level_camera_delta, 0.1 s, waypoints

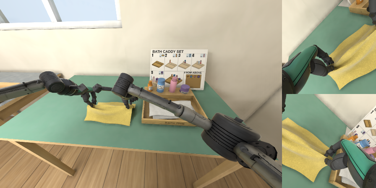R -73 356 364, -1 100 0, 5 0 100, 6, tips 16 40 123, 24 55 126, 6 67 124, -10 42 57, -22 42 51. L -278 356 389, 0 100 0, -22 0 -98, 2, tips 16 -36 125, 23 -52 126, 7 -52 126, -10 -42 56, -22 -41 51. Base. Head 5 25. Camera 431, -1 60 80, 100 2 0

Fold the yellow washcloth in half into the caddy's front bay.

R500447501500501499494t500515494i497488495m500497499r500500500l500500500 L499448500501500500499t501478492i497511495m498510494r500499500l501502502 B500499499 E498500
